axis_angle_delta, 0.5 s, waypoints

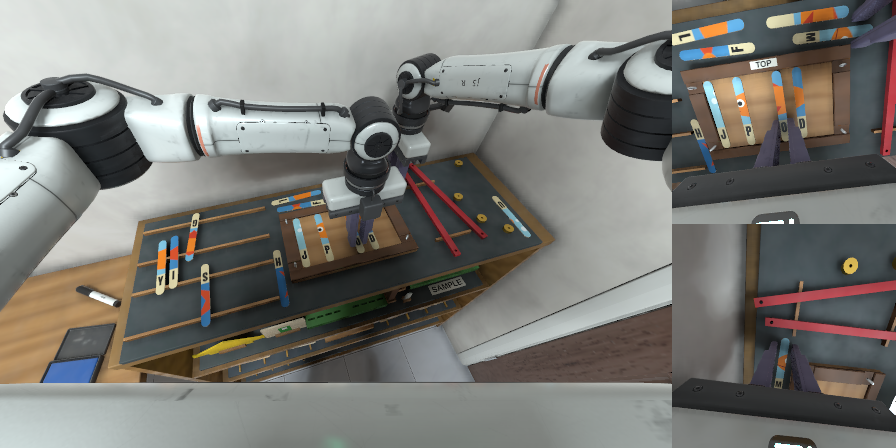R 598 -143 24, 0 0 -100, -97 -25 0, 26. L 429 -46 36, 0 0 -100, 28 -96 0, 14. Base. Head 0 54. Camera 143 0 486, 58 0 -81, 0 -100 0

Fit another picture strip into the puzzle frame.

right position: 0.0 0.0 -0.1; rotation: 0.21 0.97 0.13 0.1; gripper: 0.0
left position: 0.0 0.0 0.0; rotation: -0.56 0.31 -0.77 0.8; gripper: 2.9
base: 0.0 0.0 0.0
head: -0.2 -0.1
